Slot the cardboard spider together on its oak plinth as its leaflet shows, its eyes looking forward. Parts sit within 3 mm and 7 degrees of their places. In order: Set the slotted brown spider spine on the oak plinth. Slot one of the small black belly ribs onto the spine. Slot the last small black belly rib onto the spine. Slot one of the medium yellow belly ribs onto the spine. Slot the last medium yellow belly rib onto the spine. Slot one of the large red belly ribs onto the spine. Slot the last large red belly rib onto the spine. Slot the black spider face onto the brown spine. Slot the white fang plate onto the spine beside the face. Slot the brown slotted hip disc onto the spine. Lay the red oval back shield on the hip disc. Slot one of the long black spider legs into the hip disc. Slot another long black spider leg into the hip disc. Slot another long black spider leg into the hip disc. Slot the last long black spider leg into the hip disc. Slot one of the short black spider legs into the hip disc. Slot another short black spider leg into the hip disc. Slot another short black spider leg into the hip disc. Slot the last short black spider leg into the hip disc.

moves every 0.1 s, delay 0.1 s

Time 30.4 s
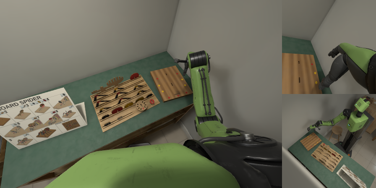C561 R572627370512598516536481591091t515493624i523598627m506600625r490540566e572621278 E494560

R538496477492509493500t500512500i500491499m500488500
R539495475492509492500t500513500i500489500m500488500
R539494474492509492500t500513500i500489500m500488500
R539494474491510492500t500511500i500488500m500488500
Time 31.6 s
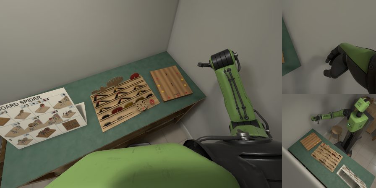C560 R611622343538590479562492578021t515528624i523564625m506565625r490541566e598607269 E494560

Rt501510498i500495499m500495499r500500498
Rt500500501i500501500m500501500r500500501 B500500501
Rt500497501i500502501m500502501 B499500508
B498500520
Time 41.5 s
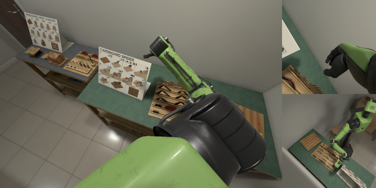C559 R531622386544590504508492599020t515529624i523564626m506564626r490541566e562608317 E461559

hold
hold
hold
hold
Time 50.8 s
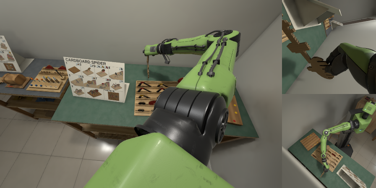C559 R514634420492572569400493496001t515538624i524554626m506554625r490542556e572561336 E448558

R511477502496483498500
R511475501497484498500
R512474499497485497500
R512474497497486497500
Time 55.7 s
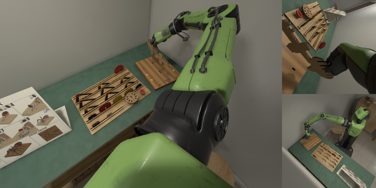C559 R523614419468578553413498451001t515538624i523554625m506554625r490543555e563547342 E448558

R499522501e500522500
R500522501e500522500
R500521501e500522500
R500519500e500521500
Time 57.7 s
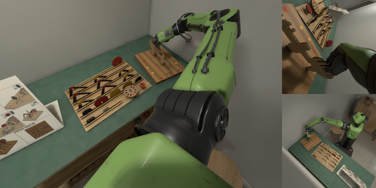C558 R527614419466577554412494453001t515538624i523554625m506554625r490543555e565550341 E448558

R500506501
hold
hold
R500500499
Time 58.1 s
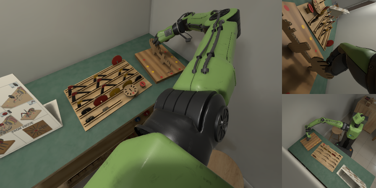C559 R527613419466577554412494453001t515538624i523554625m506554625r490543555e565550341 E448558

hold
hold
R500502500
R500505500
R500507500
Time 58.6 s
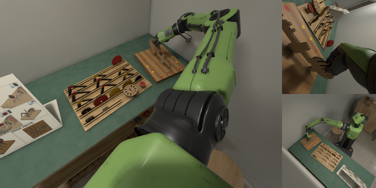C558 R527613419466577554412494453001t515538624i523554625m506554625r490543555e565550341 E448558

hold
hold
hold
hold
Rt501506499i500497499m500497499
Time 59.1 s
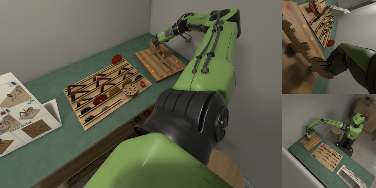C558 R527613419466577554412494453003t514537625i523554626m506555626r490543555e565550341 E448558

Rt500501500i500499500m500499500
Rt500499500i500501500m500501500
Rt500498500i500503500m500503500
Rt500497500i500504500m500504500
Rt500493500i500509500m500508500r500499502
Rt501494500m500507500r500498506
Rr500498507
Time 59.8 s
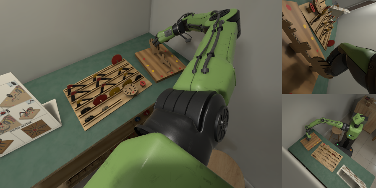C559 R527614419467577554412494453011t514533625i523559626m506559626r490543556e565550341 E448558

Rr500498507
Rr500499505
hold
hold
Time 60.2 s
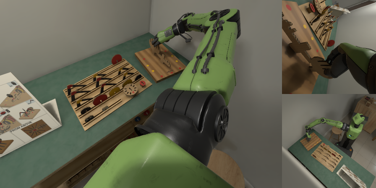C559 R527614419467577554412494453020t515529625i523564626m506564626r490540564e565550341 E448558

Rr500500501
R499499500
R499494500e500495500
R500485500e500487500
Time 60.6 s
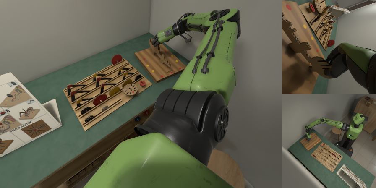C559 R527614419466577554412494453020t515529625i523564626m506564626r490540566e565550341 E448558

R500478500e500480500
R500476499e500478500
R500480499e501479499
R500487499e501485499
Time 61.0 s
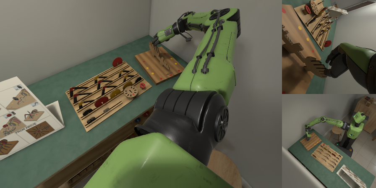C559 R527612419466577554412494453020t515529625i523564626m506564626r490540566e565549341 E448558

hold
hold
hold
hold
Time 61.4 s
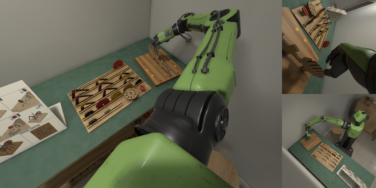C559 R527614419466577554412494453020t515529625i523564626m506564626r490540566e565550341 E448558

hold
B500500502
B500500512
B500500528
R498500500 B500500544
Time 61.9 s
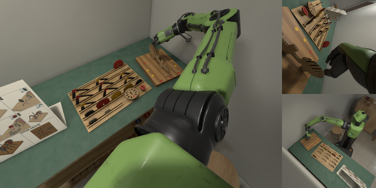C558 R527613419466577554412494453020t515529625i523564626m506564626r490540566e565550341 E448558

R496500500 B500500557
B500500565
R498499500 B500500570
B500500569
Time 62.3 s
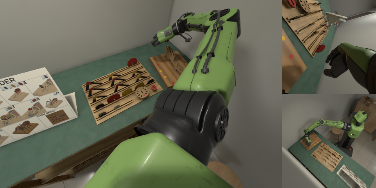C559 R526613419466577554412494453020t515529625i523564626m506564626r490540566e565550341 E448558

B500500565
B500500556
R501500500 B500500544
B500500529
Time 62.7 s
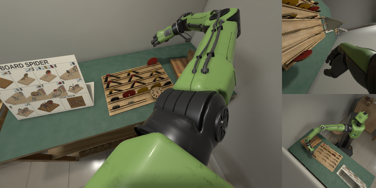C559 R526613419466577554412494453020t515529625i523564626m506564626r490540566e565549341 E448558

R502500499 B500500513
R503500500
hold
hold
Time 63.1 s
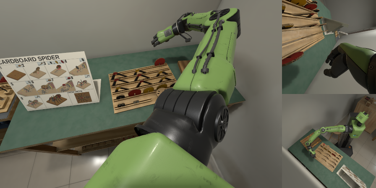C559 R527613419467577554412494453020t515529625i523564626m506564626r490540566e565550341 E448558

hold
hold
R492509502500505500500
R484518503501509501500
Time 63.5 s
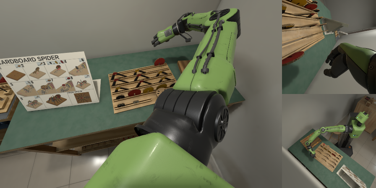C559 R527613419467577554412494453020t515529625i523564626m506564626r490540566e565550341 E448558

R478523503502512501500
R476524502502514501500
R477523500502515501500
R478521498503515501500
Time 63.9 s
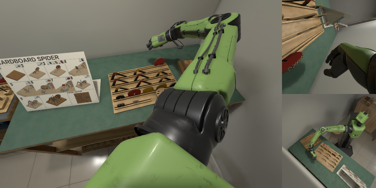C559 R519622420475576560405494469020t515529625i523564626m506564626r490540566e567552339 E448558

R480519495503514501500
R481517492503514501500
R483515490503514500500
R484513488503514500500
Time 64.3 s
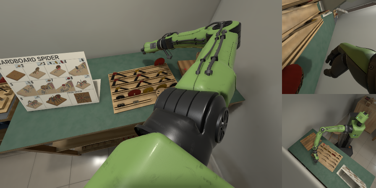C559 R511631419488573567401494490020t515529625i523564626m506564626r490540566e570557338 E448558

R486511486504514500500
R488509484504514500500
R490507482503514500500
R492504480503514500500
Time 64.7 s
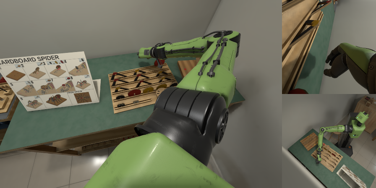C559 R505636413504570572401494511020t515529625i523564626m506564626r490540566e572564335 E448558

R494503478502515499500e505521491
R495501477502515499500
R497500476501515499500
R499497475500516499500
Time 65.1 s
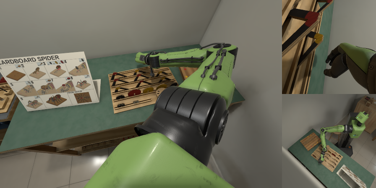C558 R503637404520567571406494532020t515529625i523564626m506564626r490540566e574573331 E448558

R503495474500516498500
R506493473499516497500
R512491471499517497500
R518490468499518497500
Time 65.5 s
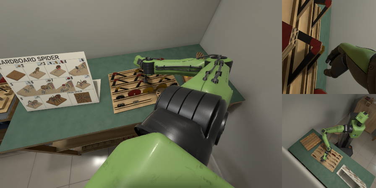C559 R504635392538567564416496553020t515529625i523564626m506564626r490540566e574582327 E448558

R525489466500518497500
R531488465501519496500
R536489465502519496500
R538492465503519496500
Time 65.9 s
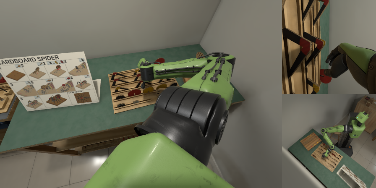C559 R515630378556565551433500574020t515529625i523564626m506564626r490540566e576578328 E448558

R541496467503519496500
R543500469504519496500
R542506475504518497500
R539511481503516498500
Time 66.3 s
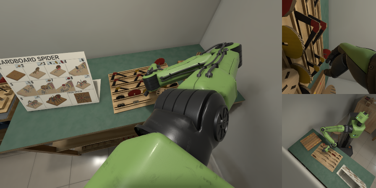C559 R533628362571560537455498589020t515529625i523564626m506564626r490540566e577569330 E448558

R533513487502513498500
R525511492502510499500
R514507496501506499500
R505502499
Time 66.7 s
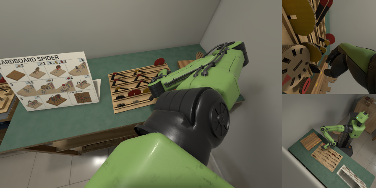C559 R547633356578557525473495596020t515529625i523564626m506564626r490540566e579568328 E448558

hold
hold
R500513501497499503500
R500524502495499505500
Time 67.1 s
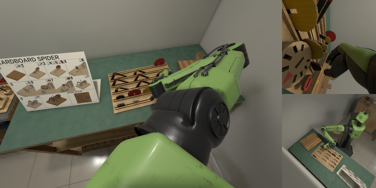C559 R548633355579557524475495597020t515529625i523564626m506564626r490540566e580569327 E448558

R501524501495499505500
R500518500496499505500
R499510499
R499503500499500501500
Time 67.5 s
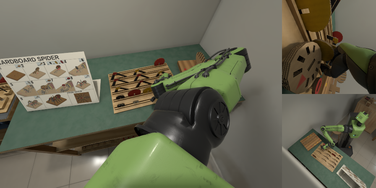C559 R548643356574564521474500596020t515529625i523564626m506564626r490540566e582571324 E448558

hold
R500500500
Rt500505500i501495500m501495500
Rt500506500i501494500m501494500
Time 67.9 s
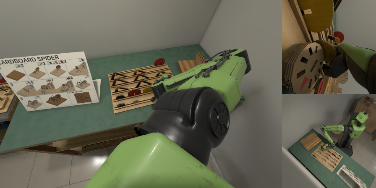C559 R548644356574565520474500596020t515529625i523564626m506564626r490540566e582572324 E448558

Ri500494500m500494500
Rt500505500i500493500m500494500
Rt500505500i500493500m500494500
Rt500505500i500493500m500494500
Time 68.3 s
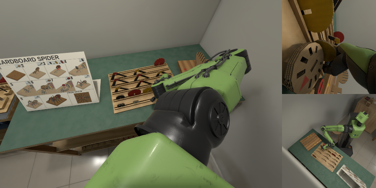C559 R548644356574565520474500596005t515536625i524556626m506556626r490540566e582572324 E448558

Rt500502499i499497499m500498499
Rt501507497i499496498m499497498r500500499
Rt501512495i498495497m499496496r500500497
Rt501513495
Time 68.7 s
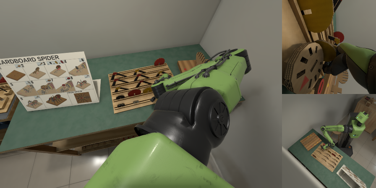C559 R548644356574565520474500596002t515536624i524554626m506554626r490540565e582572324 E448558

Rt501512496i498494498m500495498r500500497
Rm500495498r500500497
hold
Rr500500497
R500497499
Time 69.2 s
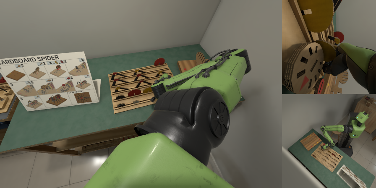C559 R548644356574565520474500596002t515538624i523554626m506554625r490540561e582572324 E448558

R500492499r500501497e500493500
R500487500e500488500
R500482500e500483500
R500477500r500501498e500479500
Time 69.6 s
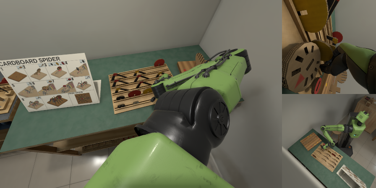C559 R548644356574565520474500596002t515538624i523554626m506554625r490541558e582572324 E448558

R500474500e499476502
R500471500e498475503
R501474500e499476502
R501476500e500478501
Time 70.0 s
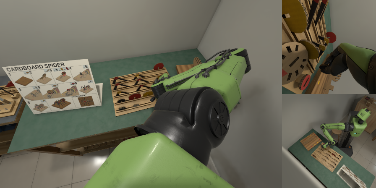C559 R548643356574564521474500596002t515538624i523554626m506554625r490542556e582572324 E448558

R501477501e500478500
R501475501e500477501
R501476500e500477501
R501476500e500478500
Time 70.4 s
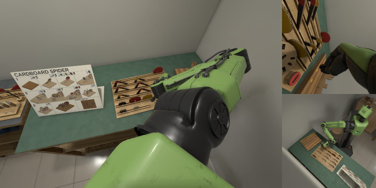C559 R548642356574564521474499596002t515538624i523554626m506554625r490542556e582572324 E448558

R501477500e500478500
R501476500e500478500
R500477500e500478500
R500477501e500478500
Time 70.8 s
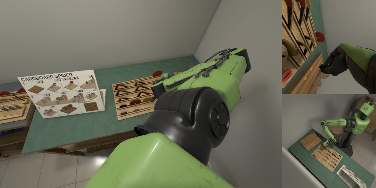C559 R548643356574564521474500596002t515538624i523554626m506554625r490542556e582571324 E448558

R501476501e500477501
R501476500e500477501
R501475500e500477501
R501477500e500478500
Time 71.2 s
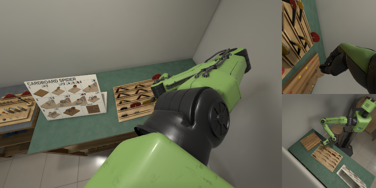C559 R548643356574564521474500596002t515538624i523554626m506554625r490542556e582572324 E448558

R500481500e501480499
R500486500e501484498
R500492500e500491499
hold
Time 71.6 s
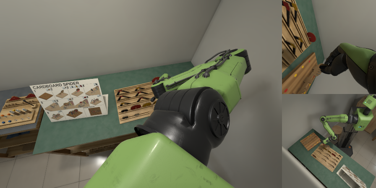C558 R548644356574565520474500596002t515538624i523554626m506554625r490542556e582572324 E448558

hold
R506507513501501499500
R514514528501503498500
R520518538502504498500
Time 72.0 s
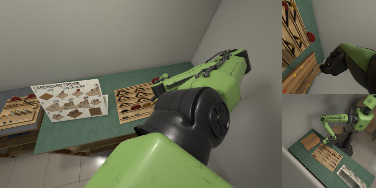C558 R549645358574564520474500597002t515538624i523554626m506554625r490542556e582572324 E448558

R523519542502504498500
R526518544501503499500
R528516544501503499500
R530514544502503500500
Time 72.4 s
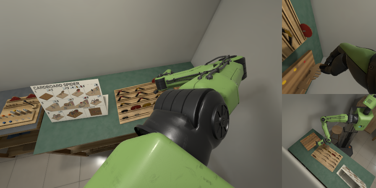C559 R559653375577561516480499598001t515538624i523554626m506554625r490542556e582577321 E448558

R531513543502503501500
R533511542501502501500
R536510541501502502500
R538508538501501503500
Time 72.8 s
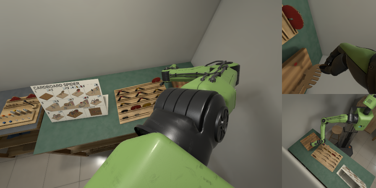C559 R573659394578561513485498599001t515538624i523554626m506554625r490542556e580584321 E448558

R538507535501501503500
R537506530501501503500
R533505523501500503500
R527504515501500503500
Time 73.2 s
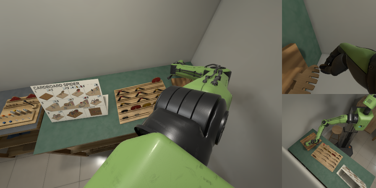C559 R589664408576564511488497599001t515538624i523554626m506554625r490542556e575590321 E448558

R520503509501500503500
R511501505
R504499501
hold
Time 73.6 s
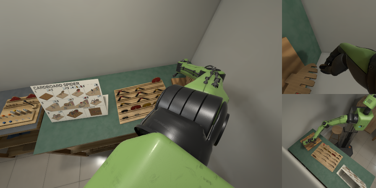C559 R598666413573567512488496599001t515538624i523554626m506554625r490542556e572592322 E448558

hold
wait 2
R499499500
R499499501
Rt501510497i499493497r500501500
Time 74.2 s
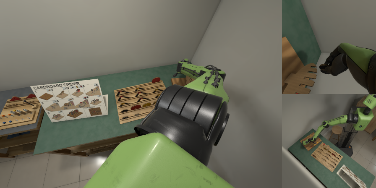C559 R598666413573567512488495599001t515538624i523554626m506554625r490542556e573592322 E448558

hold
hold
R500502499
R500508499e500509500
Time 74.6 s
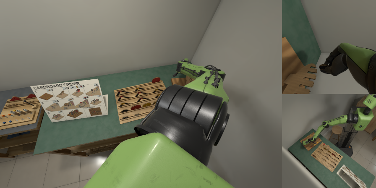C559 R598665413573567512488495599002t515537624i524553625m506554625r490543556e572592322 E448558

R500517500e500517500
R500523500e499523500
R500523501e499523500
R499518500e501519500
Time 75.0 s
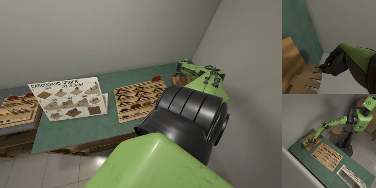C558 R598666413573567512488496599002t515537624i524553625m506554625r490543556e572592322 E448558

R499510500e501511500
Re501504500
hold
hold
